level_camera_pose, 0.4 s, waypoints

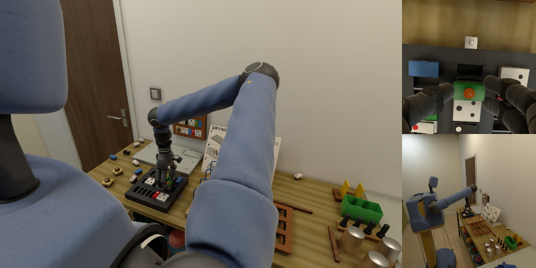R -151 659 760, 4 100 -5, -37 -3 -93, 38, tips 0 -31 176, 15 29 178, -15 30 178. Base. Camera 738, 1 45 89, 100 -2 0
R462665440504600495463497407038t500500500i500500500m500500500 B500500500

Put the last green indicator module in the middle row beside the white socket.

R462669440505600496464498407023t500516495i500489497m500486496
